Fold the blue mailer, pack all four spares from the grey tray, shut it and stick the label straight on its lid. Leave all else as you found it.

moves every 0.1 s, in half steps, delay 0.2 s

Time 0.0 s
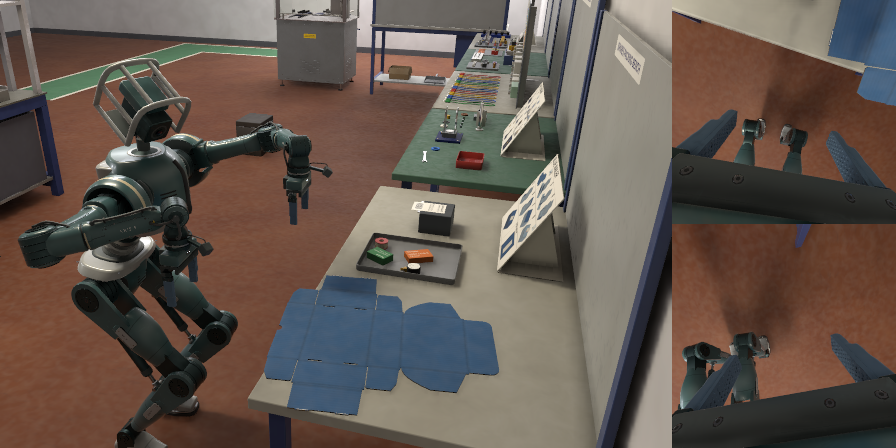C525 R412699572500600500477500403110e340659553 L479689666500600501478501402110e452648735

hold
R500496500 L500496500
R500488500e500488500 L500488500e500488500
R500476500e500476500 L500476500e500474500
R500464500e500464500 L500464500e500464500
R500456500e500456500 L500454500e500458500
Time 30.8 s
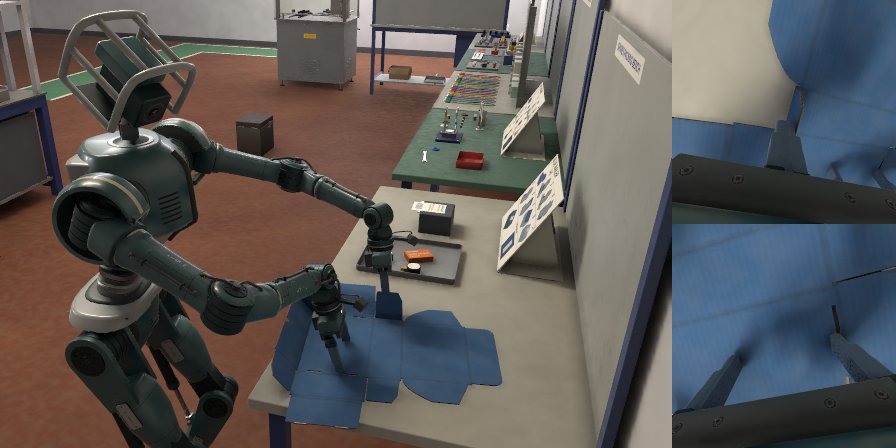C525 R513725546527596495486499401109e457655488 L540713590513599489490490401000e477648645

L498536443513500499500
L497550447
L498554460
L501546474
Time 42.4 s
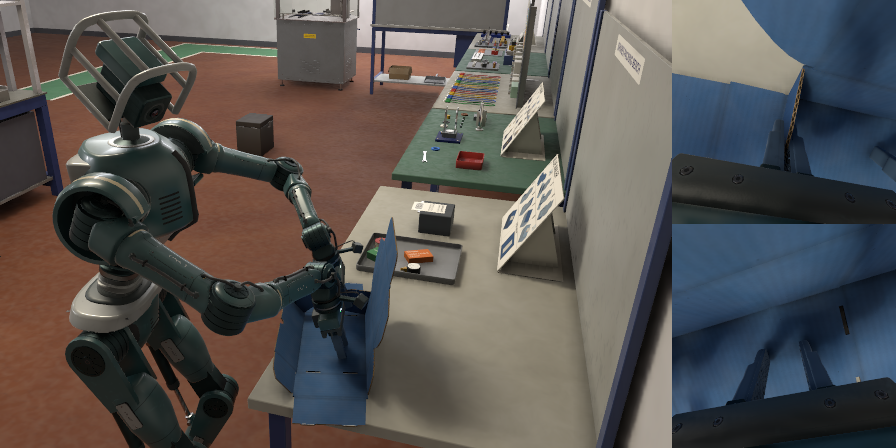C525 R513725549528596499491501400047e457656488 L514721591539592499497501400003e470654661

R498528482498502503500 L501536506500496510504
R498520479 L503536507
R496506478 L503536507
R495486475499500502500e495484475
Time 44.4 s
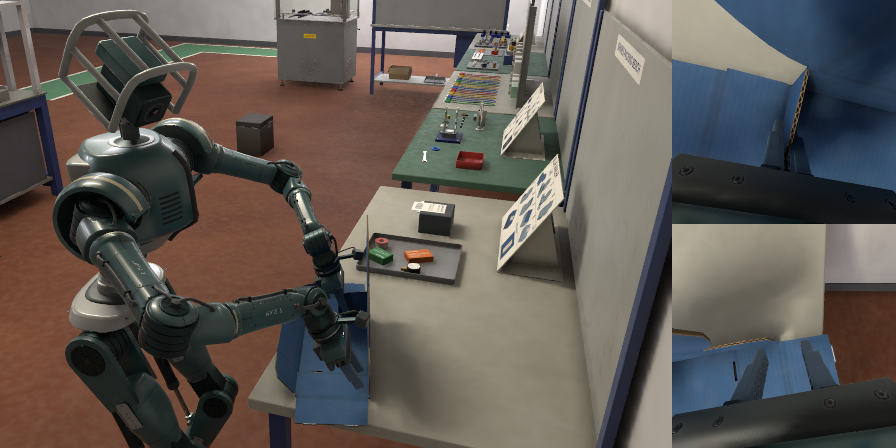C525 R522709504550586500498501400035e438645457 L514725591536593499498500400002e469655660

hold
R502504501500500500494
hold
R502502501500500500494
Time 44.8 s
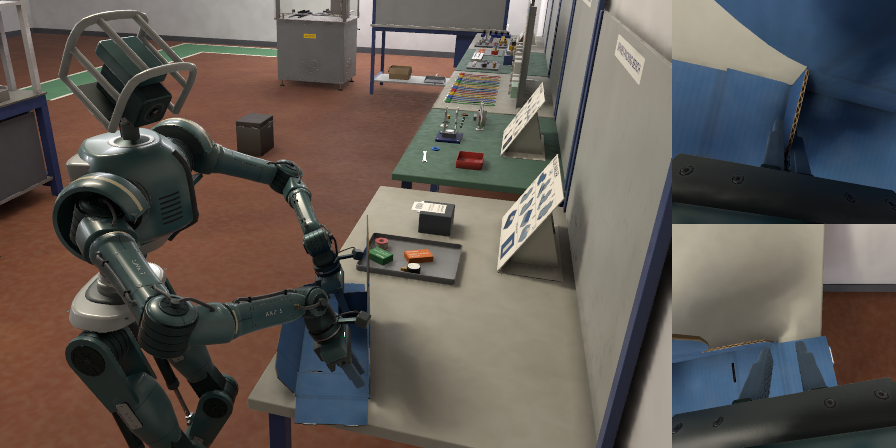C525 R522709504550586500498501400023e438645457 L514725591536593499498500400002e469655660

hold
R502502501500500500494
hold
R501502498499500502497
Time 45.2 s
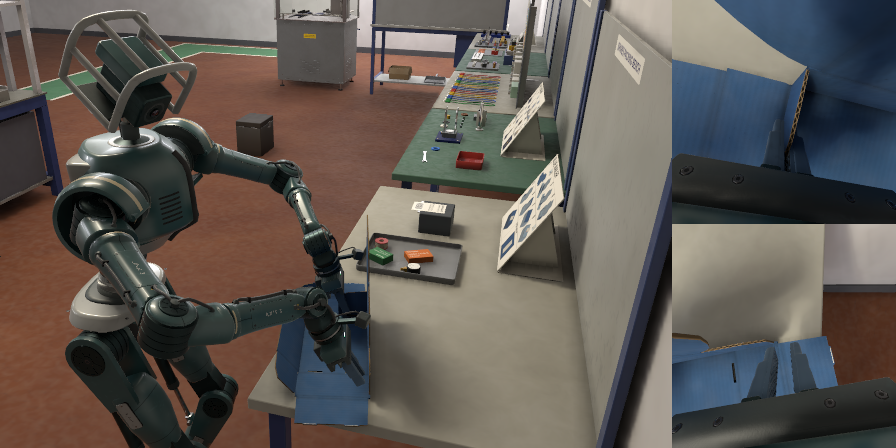C525 R522709504551586500498501400011e438645457 L514725591536593499498500400002e469655660

hold
R502502501500500500497
R506508502500500500494 L498522506501500506490
R514520500 L498526506
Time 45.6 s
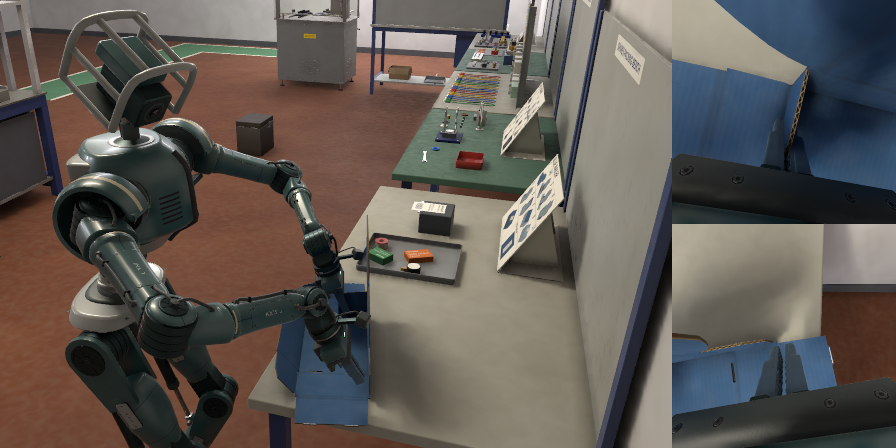C525 R522709504550586499498500400000e438645457 L514725591536593499498500400002e469655660

R523532501 L498528506
R529540500
R527536504 L498530506
R519526508
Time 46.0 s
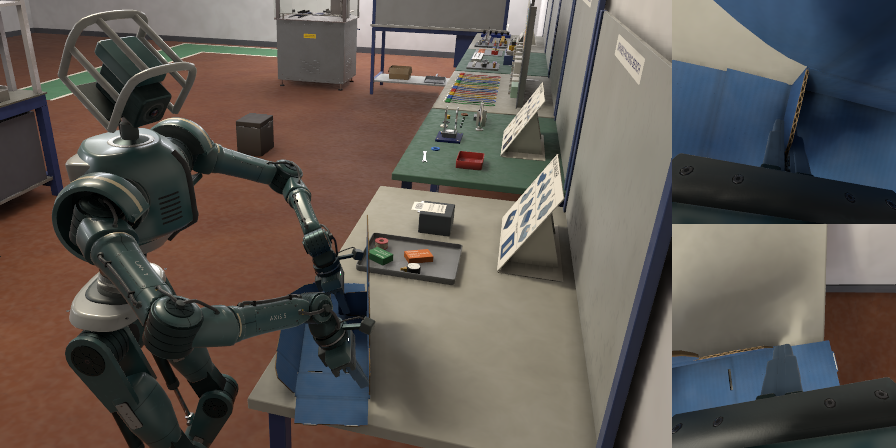C525 R526715504550587499498500400000e441647460 L514725591536593500498500400002e469655660

R511514512
R503506517e510496507
R493502514501502506500
R478502511500502510500
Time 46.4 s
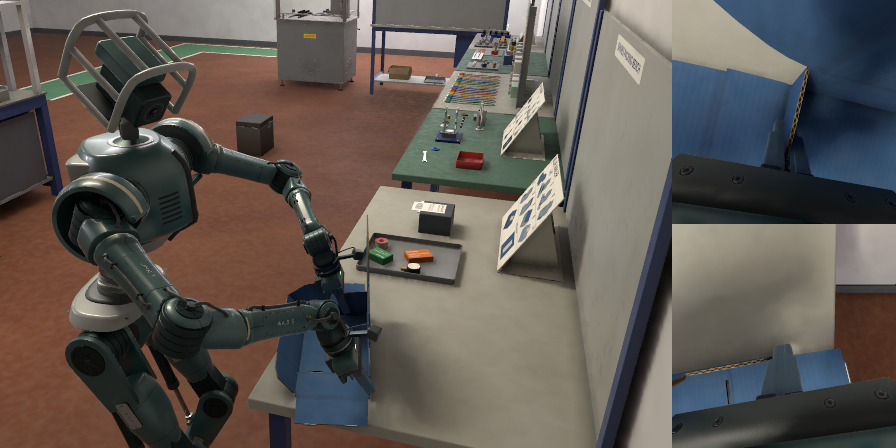C525 R528718506550586499498500400000e443649463 L514725591536593500498500400002e469655660

R465504515500500514500
R455502523502498518500
R449502535502498521500
R447502549502498526500
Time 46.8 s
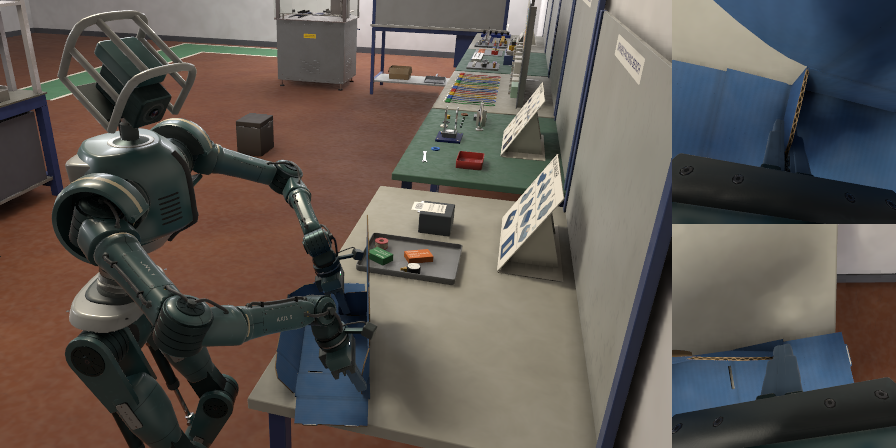C525 R520718508542591499497500400000e443648462 L514725591536593500498500400002e469655660

R455502562502498528500
R476502571504500527500
R497502575502500521500
R513502580502500508500e544504559
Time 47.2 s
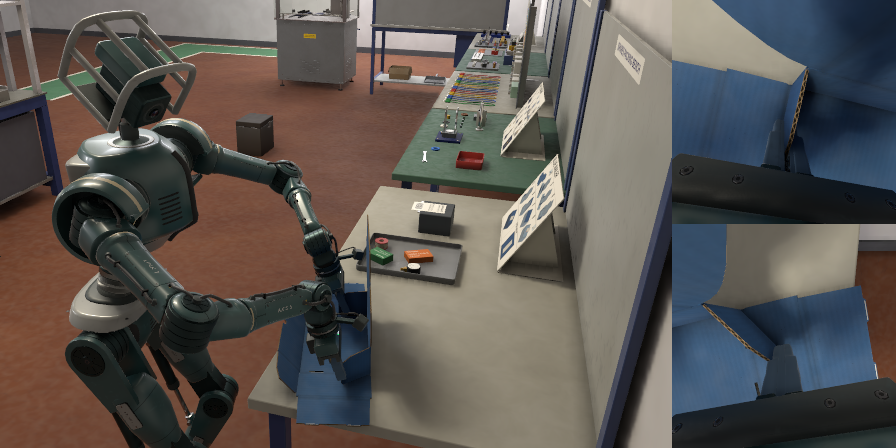C525 R511718520524597500497500400000e447648467 L514725591536593500499500400002e470655659

R530502574500500493500e535500551 L497530505498502506500
R545502569500498478500
R554502559502498472500
R553502532502500480500
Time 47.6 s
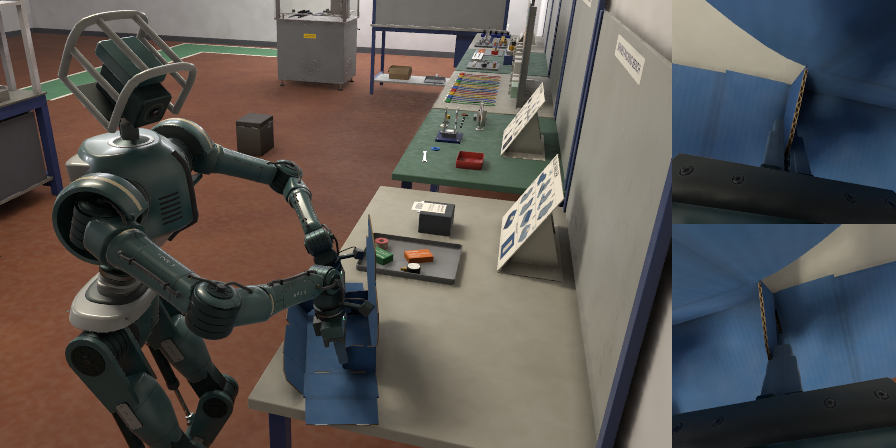C525 R515718535528596499498500400000e455649478 L515725592536593501500501400002e470655660

R534502511501500491500
R499502497502500501500
R469502481501500513500
R453504463500500524500
